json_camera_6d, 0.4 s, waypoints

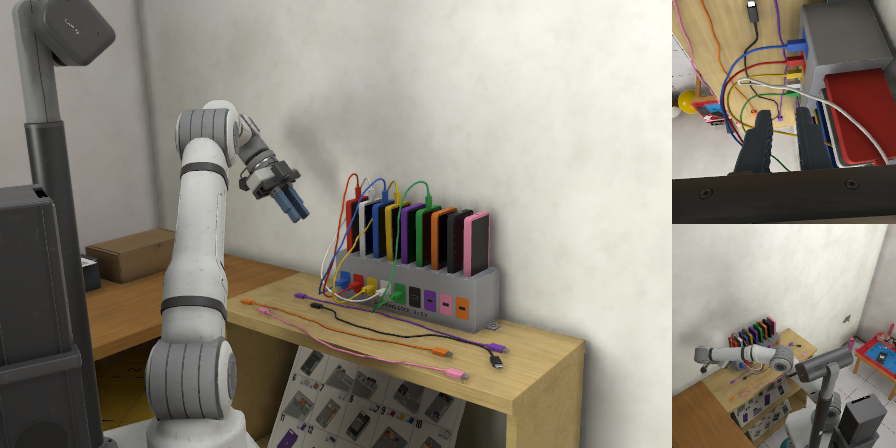R -79 -21 1511, 58 79 -17, 60 -29 75, 19. Camera 532, -4 -97 -24
{"arm": {"position": [-0.079, -0.021, 1.511], "rotation": [-0.546, 0.535, 0.645, 0.601, -0.286, 0.746], "gripper": 0.019}}

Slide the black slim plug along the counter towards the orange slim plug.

{"arm": {"position": [-0.054, 0.133, 1.506], "rotation": [-0.531, 0.562, 0.634, 0.649, -0.212, 0.731], "gripper": 0.019}}
